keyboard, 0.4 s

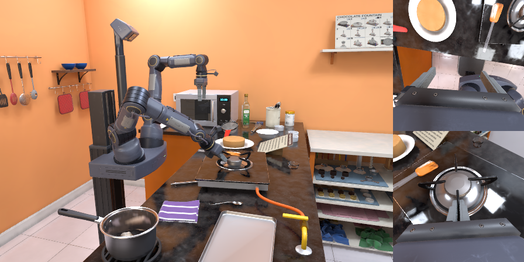R 127 472 1343, 58 71 40, 57 0 -82, 5. L 30 221 1757, 0 100 0, -24 0 -97, 110. Base. Camera 1430, 0 24 97, 100 1 0

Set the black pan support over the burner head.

R> z41
